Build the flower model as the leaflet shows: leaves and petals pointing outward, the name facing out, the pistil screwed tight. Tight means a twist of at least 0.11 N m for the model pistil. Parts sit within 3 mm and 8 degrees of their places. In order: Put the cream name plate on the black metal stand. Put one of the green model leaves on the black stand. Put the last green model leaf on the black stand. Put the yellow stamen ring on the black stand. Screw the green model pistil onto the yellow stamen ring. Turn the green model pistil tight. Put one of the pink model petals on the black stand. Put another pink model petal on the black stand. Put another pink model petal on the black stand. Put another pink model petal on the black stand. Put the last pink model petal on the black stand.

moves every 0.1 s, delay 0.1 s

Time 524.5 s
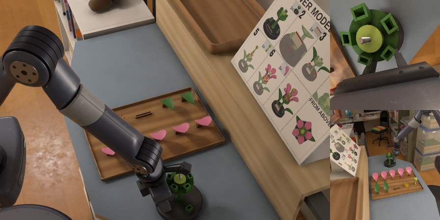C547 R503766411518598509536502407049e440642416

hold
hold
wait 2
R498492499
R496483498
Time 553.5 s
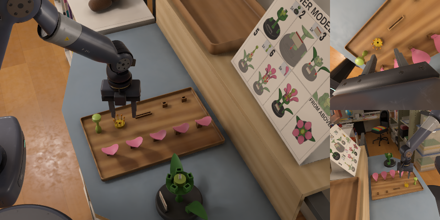C547 R471757482500600500600500499052e424632456

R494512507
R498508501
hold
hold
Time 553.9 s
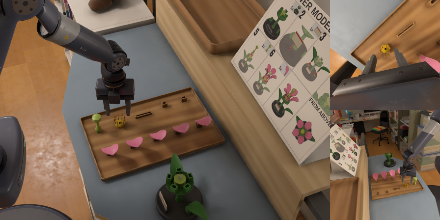C547 R467761487500600500600500499052e424634459

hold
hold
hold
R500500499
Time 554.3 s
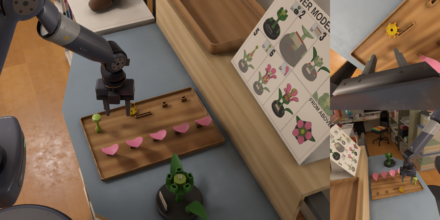C547 R467761487500600500600500499052e424634459

hold
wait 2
R503496504500496499500
R508494511500489499500
R515499521500475500500
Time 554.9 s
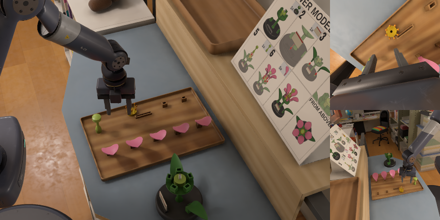C547 R468760489501600500600499504052e424634460

R519506527500464500500
R517513524500469500500
R511517516500480500500
R505519507500490500500
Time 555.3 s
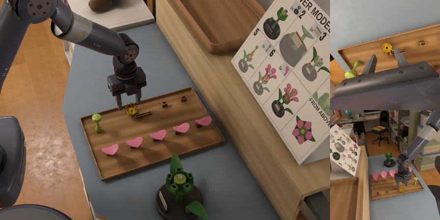C547 R475764499500600500589500546052e429640465

R501517501500497499480
R500510499
hold
R499499499
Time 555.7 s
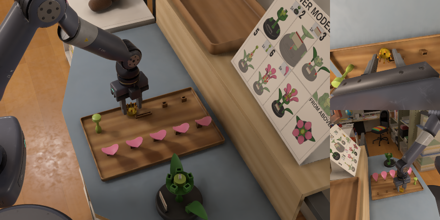C547 R476770500500600500586500551039e432646469

hold
hold
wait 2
R500492498500500500504
R501484496
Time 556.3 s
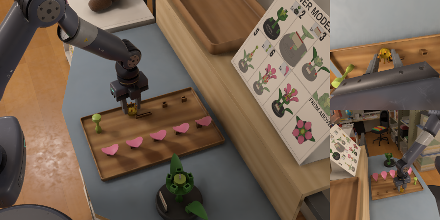C547 R476770500501600500586500551036e432645469

R505479485
R511478471500499500500
R518475458500498500500
R521475451500497500500
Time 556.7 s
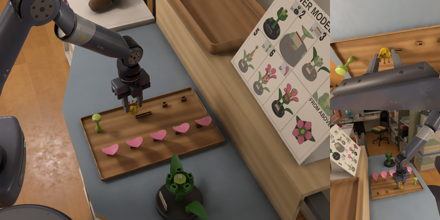C547 R479762494501600500586499551036e430640463

R522475447500496500500
R522476446500495500500
R523477446499495500500
R523477446499495500500
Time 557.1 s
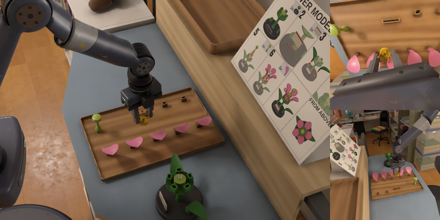C547 R488752472500600501583499556036e430635449

R523477447499495500500
R523476446500494500500
R523476446500494500500
R522477447499495500500
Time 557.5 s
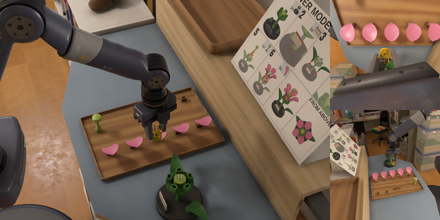C547 R499742449500600501578499563036e431633437

R523477446499496500500
R522481449500497500500
R520488454500497499500
R515498463
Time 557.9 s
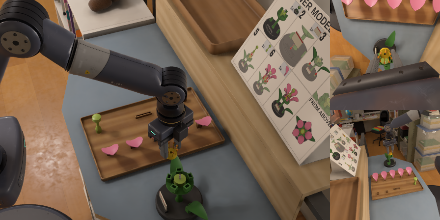C547 R509732426500600501573500568036e434634427

R509506478
R503512490
R500509498
hold
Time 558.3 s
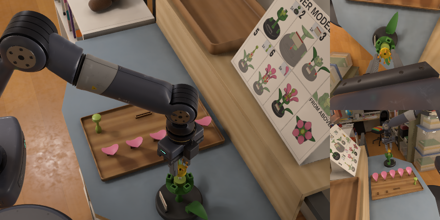C547 R514735415501600501572499569036e438638422

hold
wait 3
R499499501
hold
hold
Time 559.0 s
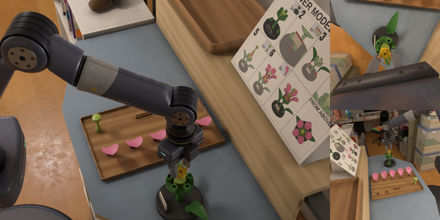C547 R514735415501600500572499569036e438638422

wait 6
R499501500
R499502501
R498504501
R499504500
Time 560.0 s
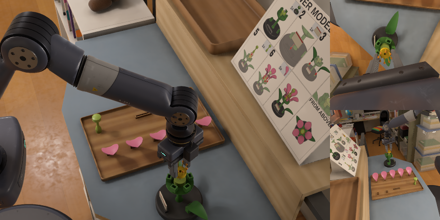C547 R514736415501600500572499569036e438639422

R499505500
R499505500
R499507500
R499508500
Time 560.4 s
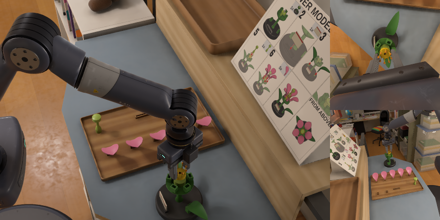C547 R514739416501600500572499569036e439639422

R499508500
R500506499
hold
hold
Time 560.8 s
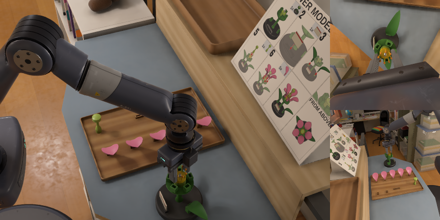C547 R514742416501600500572499569036e440641422

R499500500
hold
R499500500500500500510
hold
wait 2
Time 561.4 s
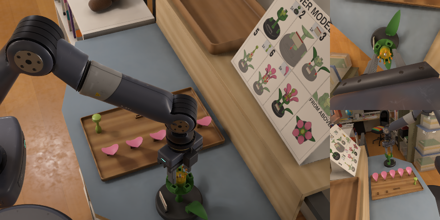C547 R514742416501600500572499569046e440641422

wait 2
R499492500
R498486501
R493485505
R486489512
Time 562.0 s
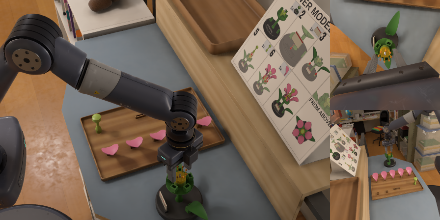C547 R514739416501600500572499569046e439639422

R476495524
R466501534500500500497
R460505540500501500497
R458507541500502501500
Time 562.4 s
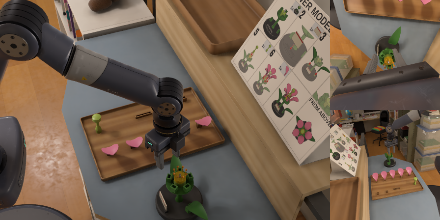C547 R504737426501600500572499569045e432633427

R458509542
R458509543500501500500
R458509543501502500500
R457509542501502500500
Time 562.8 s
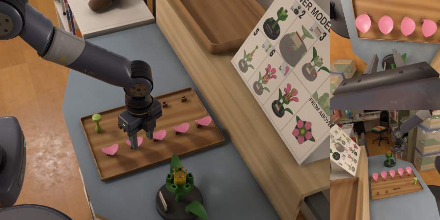C547 R486741444500600500574500567043e422627435

R457509542501502500500
R458508542
R459509542500501501500
R460510541500502501500
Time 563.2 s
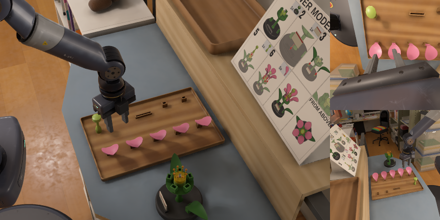C547 R468745463501600500576499565043e414623443

R465511536
R472512528
R483514517
R493513507
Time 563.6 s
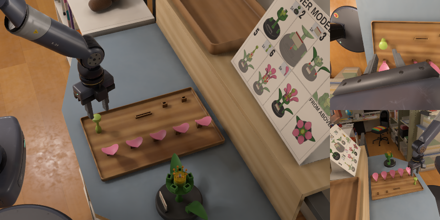C547 R452750478500600499577500564043e410623451

R498508501
R500502499501500500500
R500500499
hold
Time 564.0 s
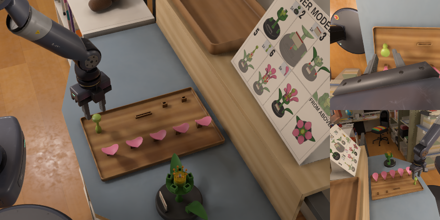C547 R450754480500600500577500564043e411624453

hold
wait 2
R501500498
hold
hold
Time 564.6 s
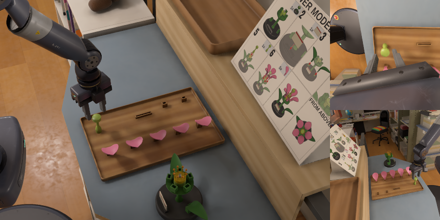C547 R451754480500600500577500564043e412625453

hold
R500502499
R500505499
R500509499
R499512499
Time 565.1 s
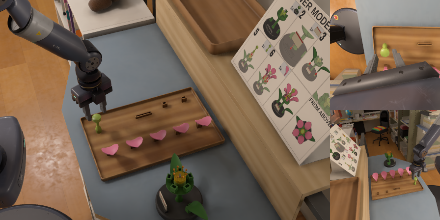C547 R451755480500600500577500564043e413625454

R499511499
R500509500
R500505499
R500502499
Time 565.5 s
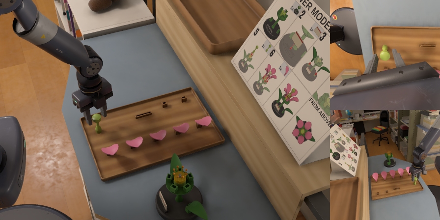C547 R451760480500600500577500564043e416628456

hold
hold
R499500499500500500480
hold
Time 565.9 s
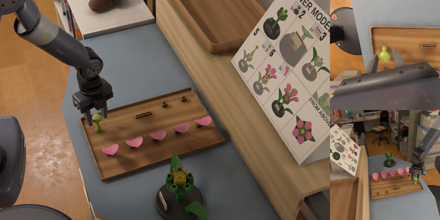C547 R451761480500600500577500564043e416628456

hold
hold
hold
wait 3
R500492499500500500504
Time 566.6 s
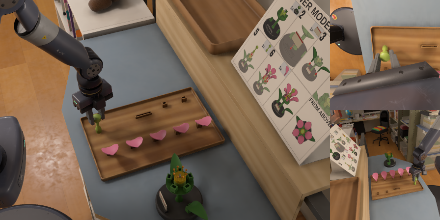C547 R451761480500600500577500564027e416628456

R501483498
R506474493500499500500
R513468486500498500500
R523467475500496500500
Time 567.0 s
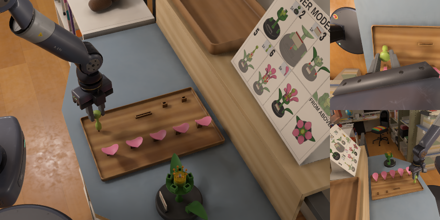C547 R452754479500600500576500564027e413625453

R533468465500494500500
R539473458500493500500
R540478457500492500500
R541480457499491500500
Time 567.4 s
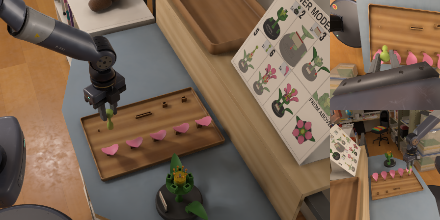C547 R465741465500600501571500570027e410621442

R542480455499491500500
R542480456499491500500
R541480457499491499500
R541480457499491499500
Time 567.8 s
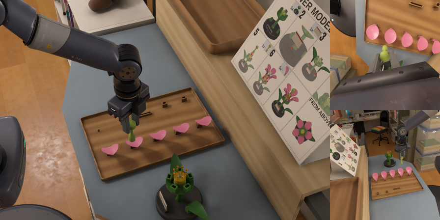C547 R483732447499600501561500579027e416623435

R541480457500491500500
R541482457500492500500
R539484458500493499500
R533492464500495499500
